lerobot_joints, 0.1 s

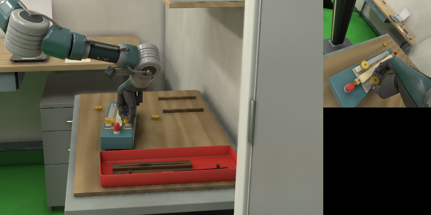R joints 51 56 -66 72 110 -81 -104, 480 -289 81, 0 0 -100, -35 94 0, 16, tips 13 31 124, 24 62 125, 6 61 125, -10 40 60, -21 40 54. Torso joints 793. Base. Camera 415 -1785 623, 10 94 -32, 99 -11 0
{"j1.pos": 50.7, "j2.pos": 55.7, "j3.pos": -65.9, "j4.pos": 72.2, "j5.pos": 109.7, "j6.pos": -81.2, "j7.pos": -104.2, "grip.pos": 16, "thumb_x.pos": 13.3, "thumb_y.pos": 30.8, "thumb_z.pos": 123.8, "index_x.pos": 24.2, "index_y.pos": 62.3, "index_z.pos": 124.8, "middle_x.pos": 5.7, "middle_y.pos": 60.9, "middle_z.pos": 124.9, "ring_x.pos": -9.7, "ring_y.pos": 40.1, "ring_z.pos": 60.5, "little_x.pos": -20.7, "little_y.pos": 39.6, "little_z.pos": 54.2, "t1.pos": 792.5, "forward.pos": 0.0, "left.pos": 0.0, "turn_left.pos": 0.0}

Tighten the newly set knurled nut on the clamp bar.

{"j1.pos": 45.5, "j2.pos": 64.0, "j3.pos": -65.2, "j4.pos": 82.7, "j5.pos": 112.3, "j6.pos": -61.1, "j7.pos": -82.3, "grip.pos": 1, "thumb_x.pos": 17.7, "thumb_y.pos": 54.7, "thumb_z.pos": 114.7, "index_x.pos": 21.7, "index_y.pos": 51.2, "index_z.pos": 121.3, "middle_x.pos": 5.3, "middle_y.pos": 48.3, "middle_z.pos": 119.2, "ring_x.pos": -9.7, "ring_y.pos": 41.1, "ring_z.pos": 57.5, "little_x.pos": -20.6, "little_y.pos": 39.6, "little_z.pos": 52.6, "t1.pos": 792.5, "forward.pos": 0.0, "left.pos": 0.1, "turn_left.pos": 0.0}
